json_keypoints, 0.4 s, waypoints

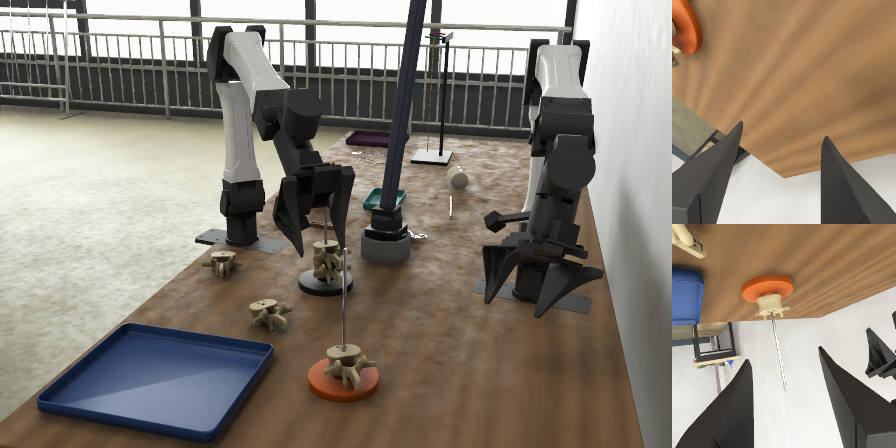R 332 18 142, 58 62 -53, -73 69 1, 64. L 331 313 110, 49 -6 -87, -49 81 -33, 75. Camera 1216 448 538, -85 -39 -34, -42 91 1
{"right": {"points": [262.7, -56.7, 205.6, 362.6, -11.2, 141.6, 302.0, 46.3, 142.5]}, "left": {"points": [273.2, 320.3, 214.7, 308.1, 351.1, 94.3, 354.8, 274.6, 125.8]}}

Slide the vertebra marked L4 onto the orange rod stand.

{"right": {"points": [182.8, -80.8, 246.6, 280.7, -31.0, 182.7, 217.7, 24.0, 183.7]}}
